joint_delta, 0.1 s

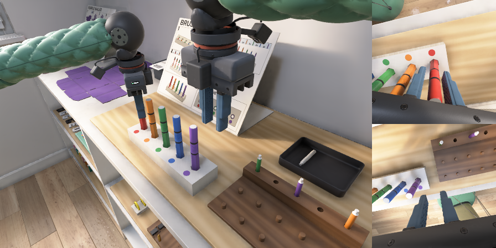R joints 114 23 -91 116 -67 88 -77, 563 81 211, 0 0 -100, -18 -98 0, 24. L joints 90 69 -76 124 97 -101 -161, 614 358 113, 0 0 -100, 59 81 0, 32. Torso joints 485. Camera 277 -103 435, 62 55 -56, 63 -78 -6

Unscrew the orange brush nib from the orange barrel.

L500500500500500500501500
